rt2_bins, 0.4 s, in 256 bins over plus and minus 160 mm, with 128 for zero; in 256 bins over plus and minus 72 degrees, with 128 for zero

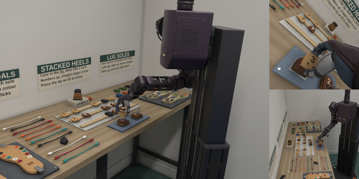R 253 -224 75, 0 0 -100, 73 -68 0, 46, tips 13 9 105, 21 68 105, 5 69 105, -9 36 47, -18 35 43. Base. Camera 363 1028 601, -12 -95 -30, -99 11 5

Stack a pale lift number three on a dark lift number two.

0 128 128 120 128 128 128 156 128 128 128 128 128 128 128 128 128 128 128 128 128 128 128 128 128 128
